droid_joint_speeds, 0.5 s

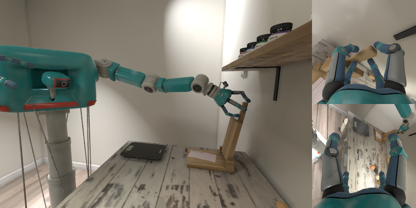R joints 53 33 -23 99 100 -86 49, 436 -63 1271, -15 79 -59, 98 21 4, 126, tips 0 -73 123, 72 0 123, 0 72 123, -72 0 123. L joints 49 52 -18 39 16 -42 -136, 651 723 1169, 62 60 -50, 35 36 86, 61, tips 0 39 123, 24 0 123, 0 -36 122, -22 0 123. Torso joints 647. Camera 983 69 1273, -84 52 -14, 52 85 0

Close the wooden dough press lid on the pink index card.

[0.00, 0.00, 0.00, 0.00, 0.00, 0.00, 0.00, 0.00, 0.000, 0.000, 0.000, 0.000, 0.000, 0.000, 0.000, 0.000, 0.000, 0.000, 0.000, 0.000, -0.48, 0.21, 0.23, 1.07, 0.25, -0.82, 0.11, 0.50, 0.000, 0.006, -0.001, -0.011, 0.000, 0.002, 0.000, 0.000, 0.000, 0.005, 0.000, 0.001, 0.001]
